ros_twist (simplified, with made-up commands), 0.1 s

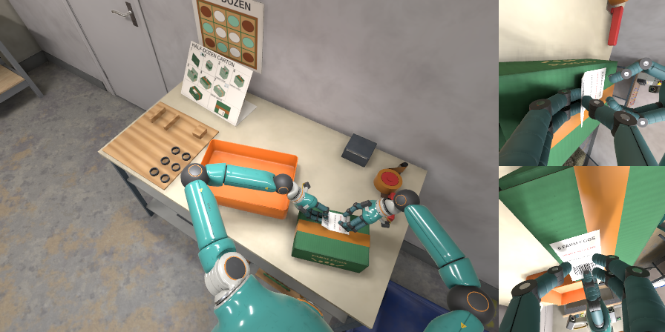R 524 61 144, -28 50 -82, -95 -26 16, 29, tips 0 -24 145, 12 23 147, -12 23 147. L 491 131 126, 27 -69 -67, 27 -61 74, 0, tips 0 7 145, 12 -6 146, -12 -5 146. Base. Camera -27 65 1117, 43 36 -83, 63 -77 -1

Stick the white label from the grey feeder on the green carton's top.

right_twist: {linear: {x: -0.023, y: 0.048, z: -0.051}, angular: {x: 0.00, y: 0.00, z: 0.00}}
right_gripper: {position: 0.029}
right_thumb: {thumb_x: 0.000, thumb_y: 0.000, thumb_z: 0.000}
right_index: {index_x: 0.000, index_y: 0.000, index_z: 0.000}
right_middle: {middle_x: 0.000, middle_y: 0.000, middle_z: 0.000}
left_twist: {linear: {x: 0.000, y: 0.000, z: 0.000}, angular: {x: 0.00, y: 0.00, z: 0.00}}
left_gripper: {position: 0.000}
left_thumb: {thumb_x: 0.000, thumb_y: 0.000, thumb_z: 0.000}
left_index: {index_x: 0.000, index_y: 0.000, index_z: 0.000}
left_middle: {middle_x: 0.000, middle_y: 0.000, middle_z: 0.000}
cmd_vel: {linear: {x: 0.000, y: 0.000}, angular: {z: 0.00}}
